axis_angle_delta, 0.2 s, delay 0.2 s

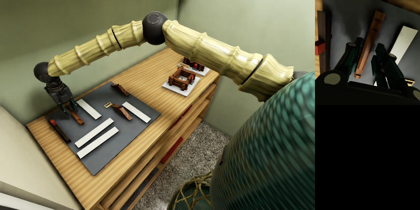R 927 44 57, 0 0 -100, -18 -98 0, 31. Base. Camera 285 261 639, 33 -61 -73, -87 -50 3

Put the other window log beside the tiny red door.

position: -2.8 0.7 0.2; rotation: 0.27 0.96 0.05 0.2; gripper: 3.1
base: 0.0 0.0 0.0
